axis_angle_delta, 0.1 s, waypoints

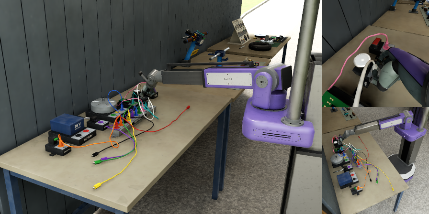R 832 -441 45, 57 8 -82, -8 -99 -15, 0, tips 18 36 104, 21 60 104, 7 33 70, -8 29 63, -17 31 56. Base. Camera 87 1556 805, 27 -89 -37, -95 -30 1

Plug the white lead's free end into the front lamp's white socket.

position: 0.0 0.0 -0.1; rotation: 0.87 -0.49 0.03 0.1; thumb: 0.1 1.6 -1.1; index: 0.1 -1.4 -0.9; middle: 0.0 0.0 0.0; ring: -0.1 0.0 0.0; little: 0.1 0.0 0.1
base: 0.0 -0.1 0.0
